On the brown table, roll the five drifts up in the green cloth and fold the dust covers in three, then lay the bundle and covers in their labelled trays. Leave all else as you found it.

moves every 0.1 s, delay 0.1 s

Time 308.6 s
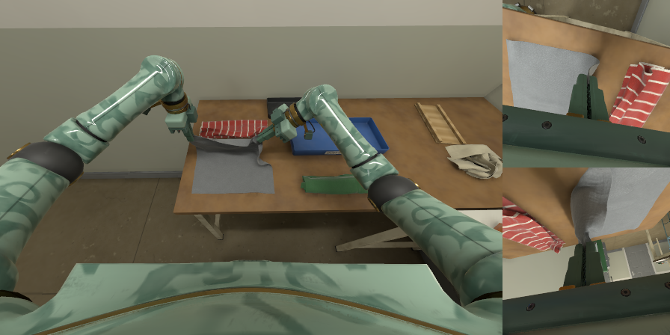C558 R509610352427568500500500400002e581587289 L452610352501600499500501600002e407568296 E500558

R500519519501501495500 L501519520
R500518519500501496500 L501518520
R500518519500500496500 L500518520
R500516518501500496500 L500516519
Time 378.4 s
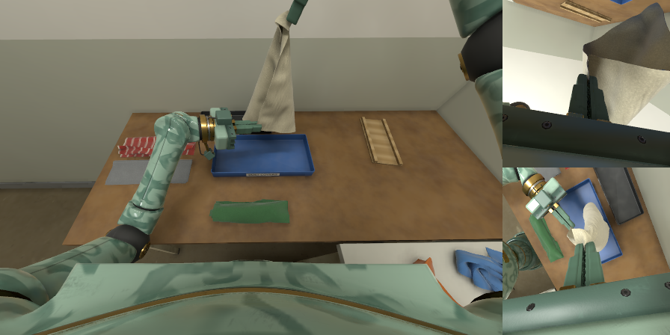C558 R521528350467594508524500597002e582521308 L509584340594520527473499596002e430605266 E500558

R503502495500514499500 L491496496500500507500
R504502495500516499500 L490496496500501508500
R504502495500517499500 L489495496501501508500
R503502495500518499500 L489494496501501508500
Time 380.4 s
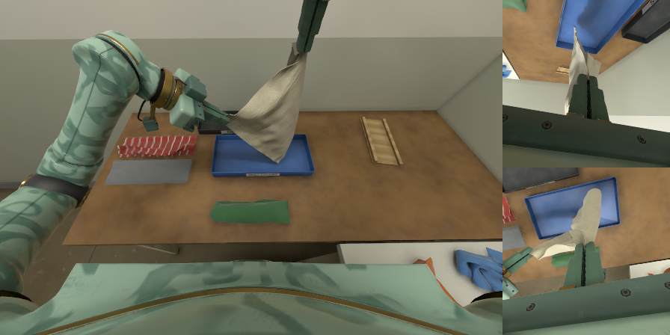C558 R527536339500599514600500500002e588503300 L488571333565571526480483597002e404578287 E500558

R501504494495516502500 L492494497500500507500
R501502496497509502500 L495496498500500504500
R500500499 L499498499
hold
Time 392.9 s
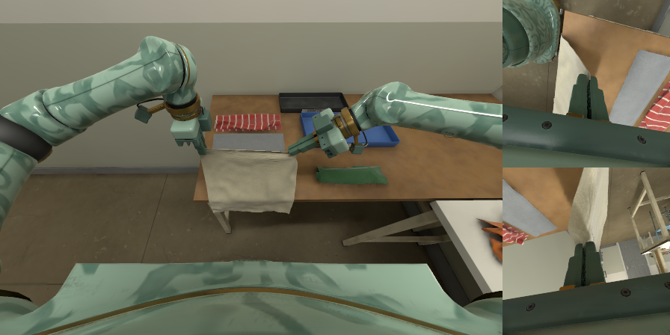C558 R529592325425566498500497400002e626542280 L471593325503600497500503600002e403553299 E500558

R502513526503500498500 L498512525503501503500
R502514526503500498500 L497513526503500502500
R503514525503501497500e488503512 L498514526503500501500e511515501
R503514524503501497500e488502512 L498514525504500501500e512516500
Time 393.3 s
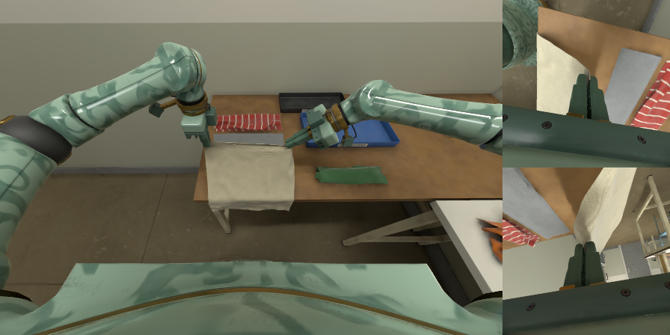C558 R530598336425567500500500400002e620546286 L471598336501600500501500600002e408557301 E500558

R503515525504500497500 L498515525504500502500
R502516525504500497500 L497515525504500501500
R503516525504501496500 L497515525504500501500
R503515524504501496500 L497515525504500501500
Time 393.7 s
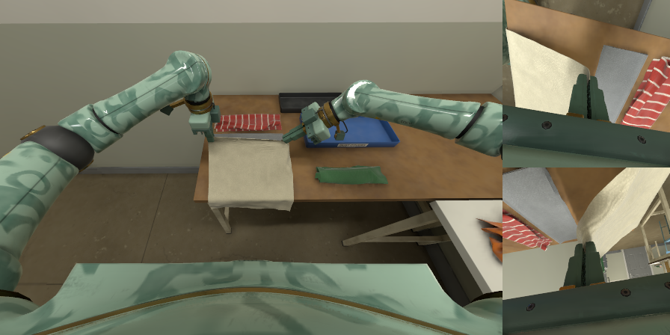C558 R530604346427569503500504400002e614549291 L471605347501600504501496600002e413563301 E500558

R503515524504500497500 L497515524505500502500
R503515525504500497500 L497515524
R503515525503501496500 L497515525504500501500
R503515525503501496500 L496514525505499501500
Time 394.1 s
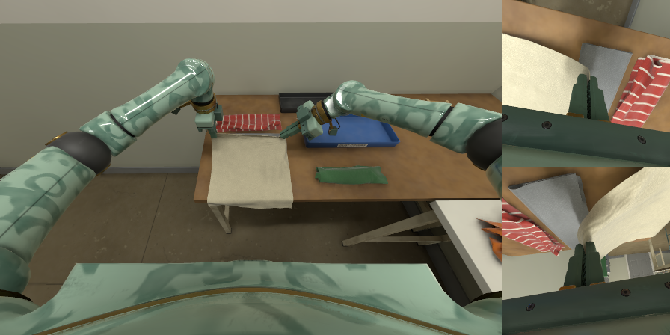C558 R530611357430571506500509400002e607553296 L471611357501600508501492600002e419567302 E500558

R502515524504501496500 L496514524504499501500
R503514523504501496500e481504510 L497514523504500501500
R503513522504501496500e481503509 L497514522505500502500
R503513521504501496500e480505508 L496513520505500502500
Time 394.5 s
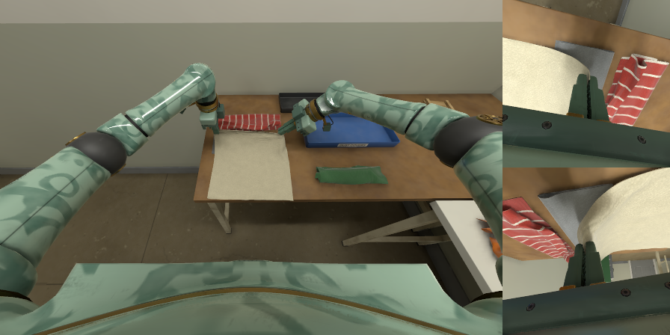C558 R530617367433573510500513401002e598556300 L471617368502599513500487599002e426569303 E500558

R503513519504501495500 L497512519504500501500
R503512517504501495500 L497511517504500501500
R503510515504501496500 L496509514
R503507510 L496506510502500502500
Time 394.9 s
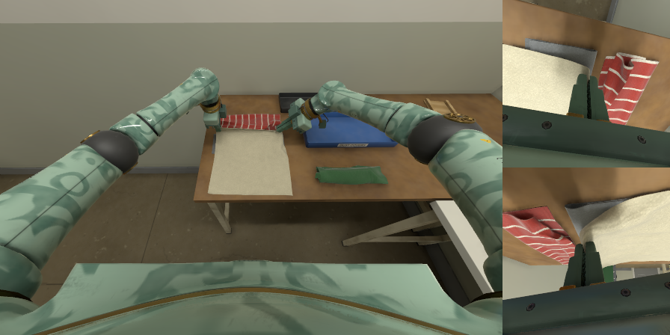C558 R530622375436576514500518402002e589559303 L471623376502598519500481598002e432569304 E500558

R504504506502500498500 L496504507502499502500
R504502503
L497500501501500501500
R503500501 L496500500
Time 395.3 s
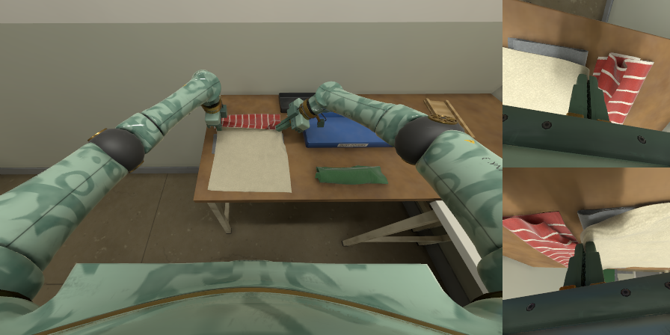C558 R530624378437576516500521402002e585560304 L471625379501598520500480598002e434568304 E500558

hold
hold
R504501501500501498500
R504502502501501498500 L496502501
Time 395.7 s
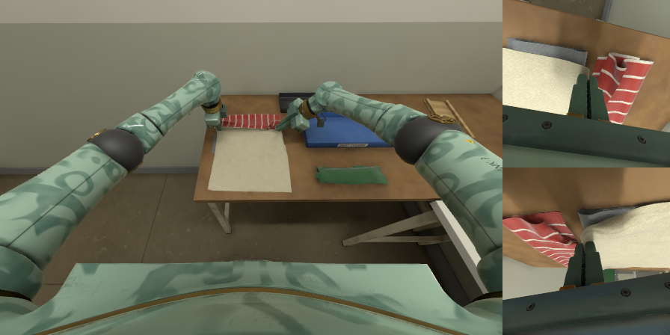C558 R530624379437576516500520402002e585560304 L471625379502598521500479598002e434568304 E500558

R503504504501501497500 L496504503501500502500
R503506505501501496500 L496505504
R504507507502501496500 L496506506501499503500
R504507509503501495510 L495506508502499503510
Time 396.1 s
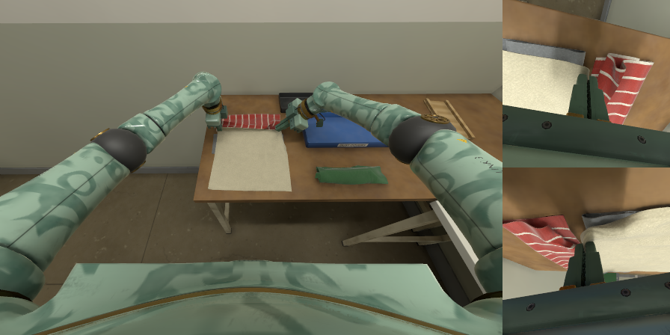C558 R530626380440578517499521402002e583560305 L471627381501598521500479598002e436568305 E500558

R504504511503501495500 L496503510503500502500
R504500511502501495516 L496500510503500501517
R501494509502502494500 L499494508
R501487507501502493506 L499487506501500501506
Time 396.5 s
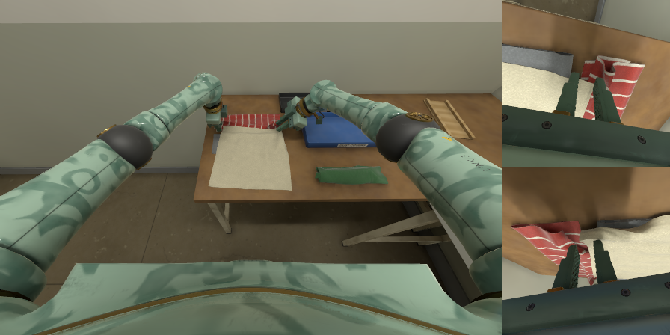C558 R531627385445581521500524403021e577560306 L470628385499597525500475597021e439567305 E500558

R502480503500502492500 L499480502499500501500
R501477496498502491506 L499477496498500500505
R502483483495502489500e515471503 L498483482496500500500
R502491469494502487505 L497491469493500500505
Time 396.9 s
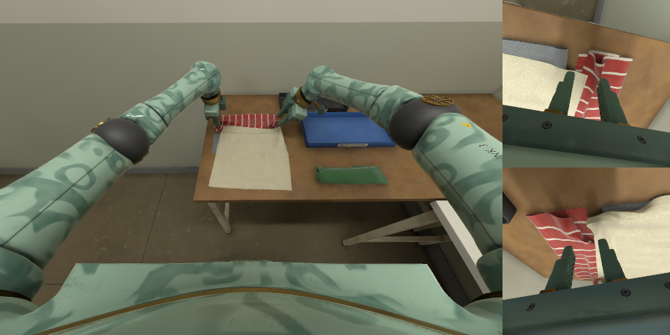C558 R531619384457588521500523403033e579553308 L470619384499597523501477597032e439563307 E500558

R502498460493503486500 L497498460492500500500
R503502456492503485504 L499503455492500500505
R503504455491502485500 L498505454491500500500
R502505456491501486500 L498506455491500500500
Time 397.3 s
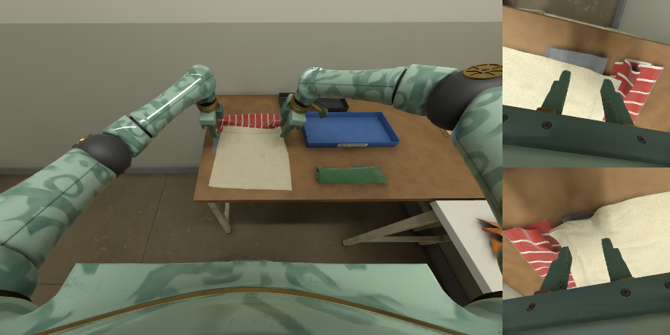C558 R532619367477597512499512401042e586541308 L469619367499599512501488599042e427570302 E500558

R502507460493501489500e497484501 L499508459493500500500
R503509465496501492500 L500510464495500500500
R503510467497500493500 L501511467496500500500
R503510469497500494500 L501512468497500500500
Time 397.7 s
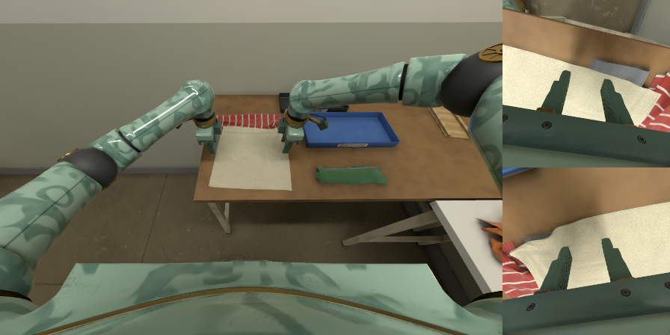C558 R533623350493600504498504400042e587534308 L468623350499600504500496600042e418574297 E500558

R502509473497500495500 L500510471497500500500
R502507476498500496500 L500508476
R502505483499499497500 L500506483
R501503490499499498500 L500503490499500500500
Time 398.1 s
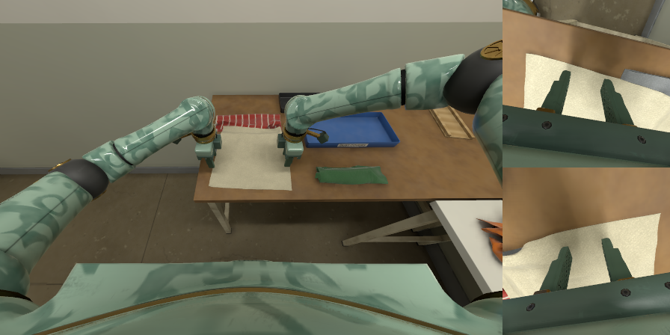C558 R534627339500600501499501400042e587532308 L468627339499600501501499600042e413578293 E500558

R500502495499500499500 L500502495
L500501498499500500500
hold
hold
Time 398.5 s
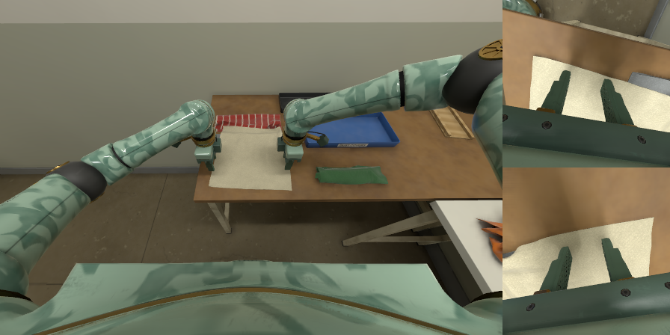C558 R534627337501600500499501400042e586532308 L468628337499600500500500600042e412578292 E500558

R500501499500501500500 L501501501
R500502498 L503502503500501500500
R500505498499502501500 L506505505500503500500
R501508498499503501500 L507508506500504499500
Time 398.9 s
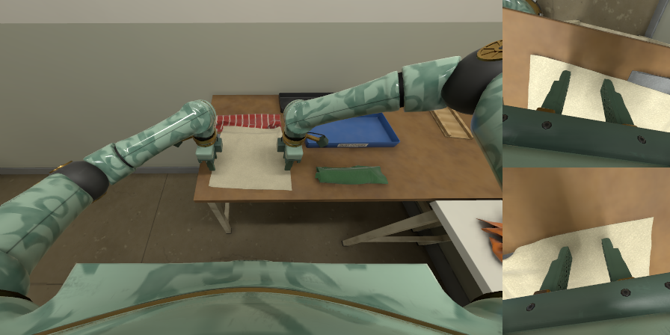C558 R534628337501600500498500400042e586533308 L469629338499600500502500600042e413579292 E500558

R501510498500503501500 L506511506500503499500
R500511498500502500500 L505511504501502499500
R500509498500501500500 L502508502
R500505499 L500505500
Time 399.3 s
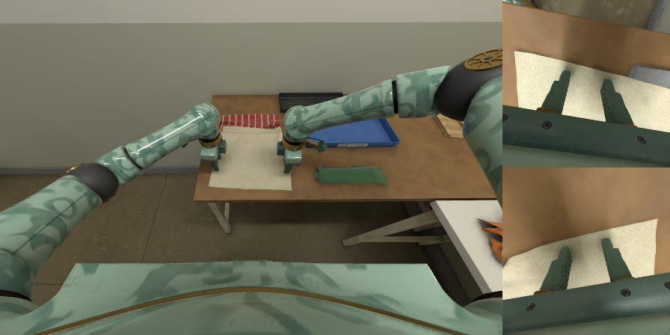C558 R535633336500600499494499400042e586536308 L472633340500600500506500600042e417581292 E500558

R500502500 L500503499500500500500
hold
hold
L500499500
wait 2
R500500499 L500500499
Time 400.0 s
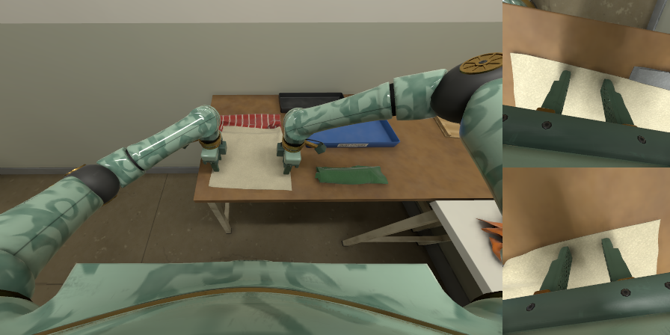C558 R535634336500600499494499400042e586537308 L472635341500600500506500600042e417581292 E500558

R500502499 L500502499
R500503499 L500503500
R500503500 L500504500
R500504500
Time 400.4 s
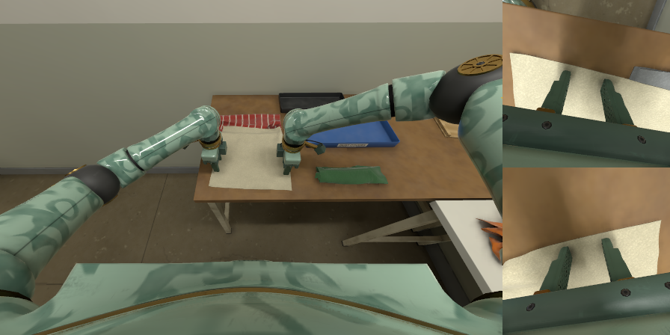C558 R535635336500600500494500400042e586538309 L472635341500600501506499600042e417582292 E500558

hold
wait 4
R500503500500500500494 L500503500500500500494
R500503502 L500503501
R500503503499500500490 L500503503499500500490
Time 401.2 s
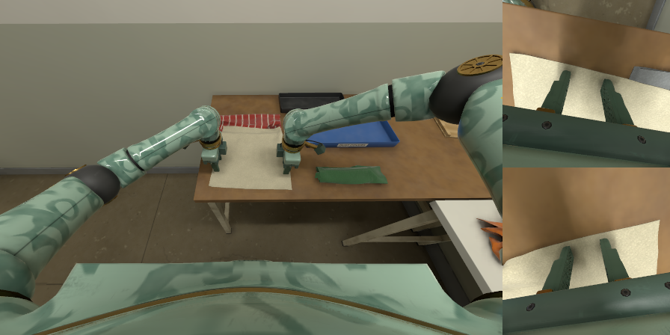C558 R534635337500600500494500400036e586538309 L472635341500600501506499600036e417582292 E500558

R501503504 L500503504499500500493
R501503504500501500494 L500504504500500500490
R501503504 L500503503
R501504503500500500493 L499503503500500500492
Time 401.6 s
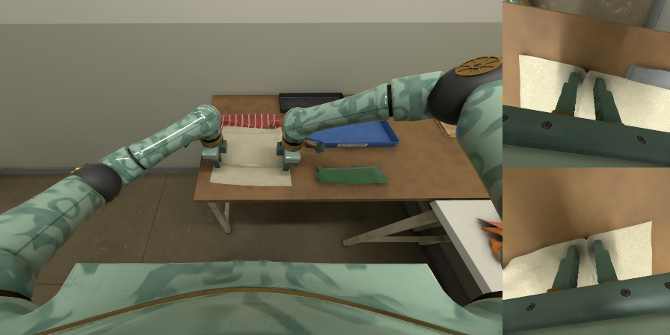C558 R535635338500600500493500400021e585538309 L472635343500600501506499600022e418581293 E500558

R501504504 L499504504
R501503504500500500495 L500504504500500500495
R501503504 L500504504
R501504504500500500495 L500503504500500500495
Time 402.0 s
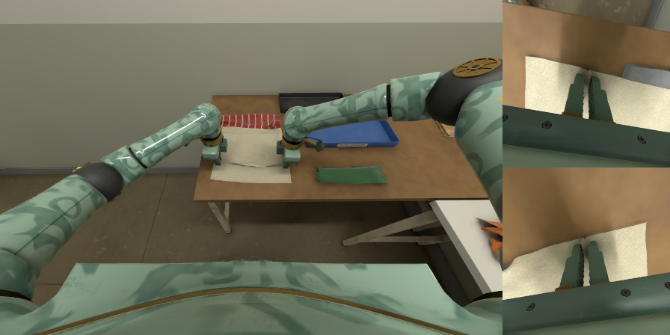C558 R535635340500600500494500400008e585539309 L472635344500600501506499600008e419581293 E500558

R501504504 L499503504
R501503503
L500504502
R501504501
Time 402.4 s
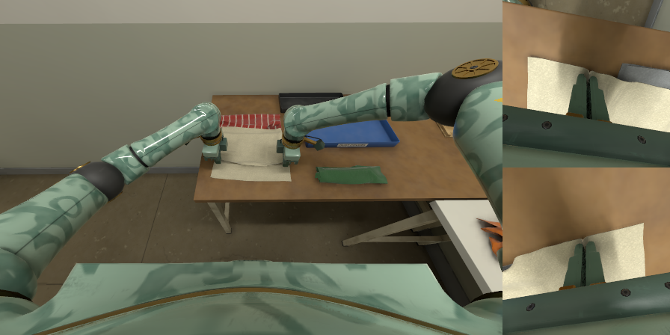C558 R535635341499600500494500400002e585539309 L472635345500600501506499600002e420581294 E500558

L500503500499499500490
hold
L500503500500500500500
hold
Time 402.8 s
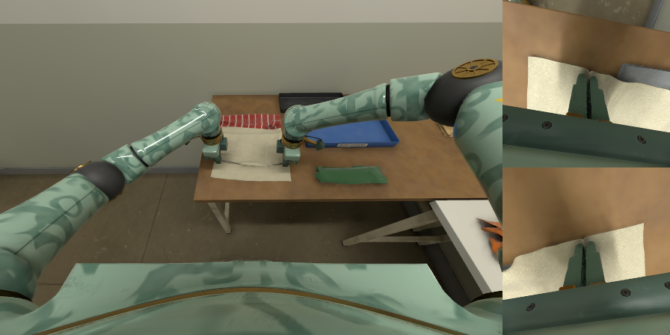C558 R535635341500600500494500400002e585539309 L472635345500600501506499600002e420581294 E500558

hold
R501500502499499499500 L500500501
R501496503 L500496503499498500500
R500488506500497500500 L499488505499497500500
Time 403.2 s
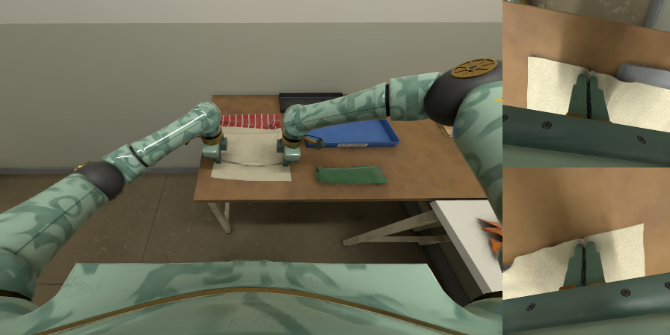C558 R535634341500600499495499400002e585539309 L472635345500600501505499600002e420581293 E500558

R500479508501496500500 L499480507500496501500
R500473514502497500500 L500474511501497501500
R500470519504498500500 L500470517503499500500
R500469523505499500500 L499469520505499500500
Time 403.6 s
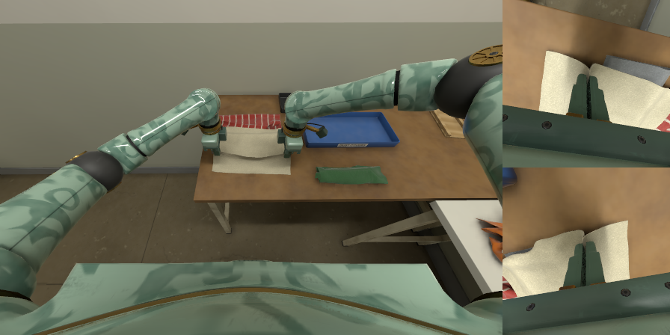C558 R535625346500600502499502400002e585535309 L472625350500600502501498600002e420576297 E500558

R499469524505500499500 L499469521505500500500
R499469524505500499500 L499470521505500500500
R500469523505500500500 L498470521505500500500
R500468520504500500500e496483499 L499467518505500500500
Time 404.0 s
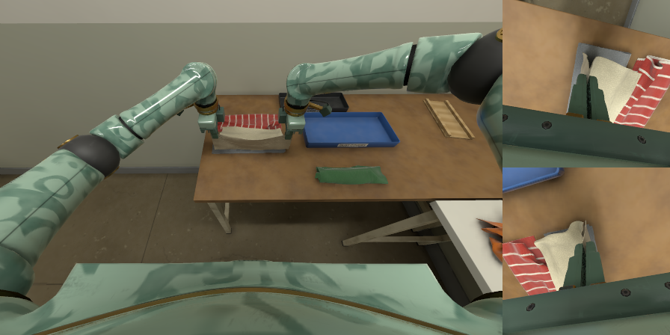C558 R535611357501600509500509400002e585528309 L471612359500600509501491600002e422569301 E500558

R499465516503500500500 L499465513504500500500
R498463508502500500500 L498464505
R498462501 L498463499
R499462497 L498462495
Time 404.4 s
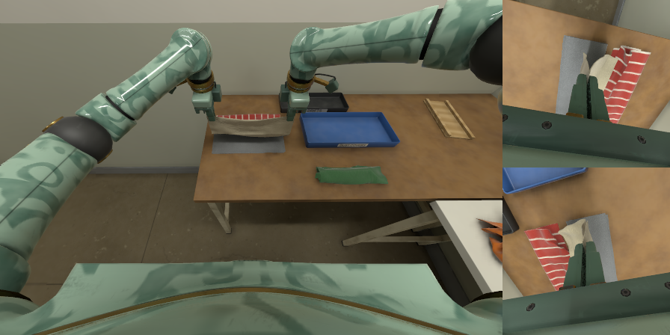C558 R534596362501599513500513401002e584521308 L471596363500599514501486599002e422561305 E500558

R498463495 L498462493
R498466489 L498465487
R499472481498500500500e507478490 L498472480498500500500
R499483471497500500500e508480490 L499483470496500500500
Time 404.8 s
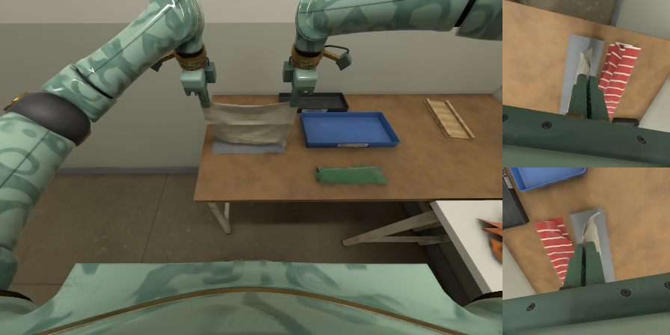C558 R534580358501599513500513401002e586512305 L470580359500599514501486599002e418550307 E500558

R499494464496500500500 L499493463495499500500e483492495
R499499461495500500500 L499499460495499500500
R499500459494500500500 L500500459494500500500
R499500459494500500500 L500500459494500500500
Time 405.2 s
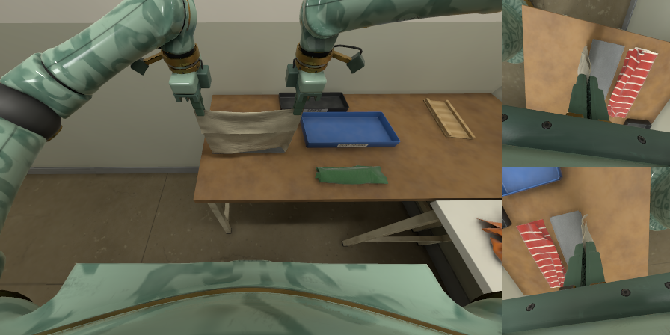C558 R533577343501600507500507400002e590504300 L469577343499600508500492600002e410545305 E500558

R499500460495500500500 L499500459494500500500
R499500460495500500500 L499500459494500500500
R499500459494500500500 L499500459494500500500e489496494
R499502460494501500500 L500502460494500500500
